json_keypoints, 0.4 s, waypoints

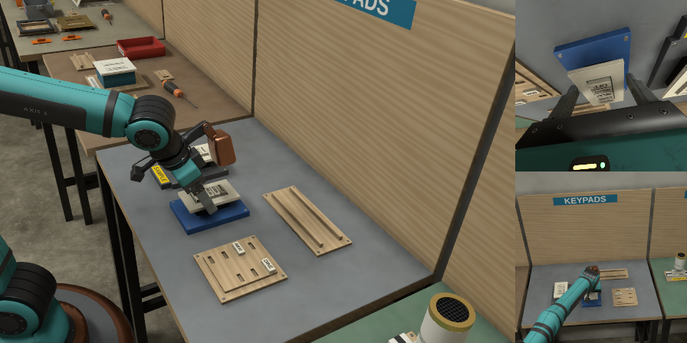R 414 -261 51, 42 -13 -90, 30 96 0, 86. Camera -109 -909 670, 61 57 -55, 70 -71 4
{"arm": {"points": [364.2, -245.8, 159.3, 398.5, -311.9, 51.3, 429.8, -210.6, 51.3]}}

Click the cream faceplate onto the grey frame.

{"arm": {"points": [364.9, -246.4, 165.7, 398.6, -311.9, 57.1, 429.9, -210.6, 57.5]}}
